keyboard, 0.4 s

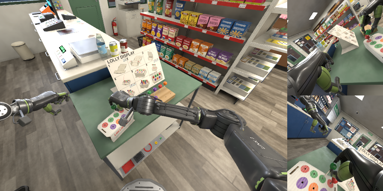R -152 462 366, -41 88 25, -70 -48 53, 10, tips 15 30 124, 15 65 125, 6 45 63, -10 43 56, -22 41 51. L -403 456 365, 18 93 33, -44 37 -82, 28, tips 16 -17 107, 16 -77 108, 6 -44 74, -10 -41 66, -22 -39 59. Base. Camera 1382, 0 72 69, 100 0 0

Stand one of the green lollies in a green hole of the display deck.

R> f27 w2 k1 x10
